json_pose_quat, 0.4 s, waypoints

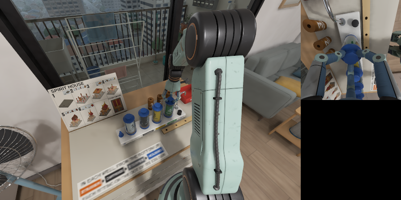R 393 -275 208, 0 0 -100, -67 75 0, 32, tips 0 -24 146, 21 12 146, -22 12 146. Base. Camera 35 160 750, 56 -43 -71, -61 -79 0
{"arm": {"position": [0.393, -0.275, 0.208], "rotation": [0.002, -0.356, 0.935, -0.001], "gripper": 0.032, "thumb": [0.000, -0.024, 0.146], "index": [0.021, 0.012, 0.146], "middle": [-0.022, 0.012, 0.146]}, "base": [0.000, 0.000, 0.000]}

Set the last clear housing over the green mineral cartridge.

{"arm": {"position": [0.393, -0.273, 0.206], "rotation": [0.006, 0.035, 0.999, 0.000], "gripper": 0.018, "thumb": [0.000, -0.003, 0.136], "index": [-0.004, -0.003, 0.131], "middle": [0.004, -0.002, 0.131]}}
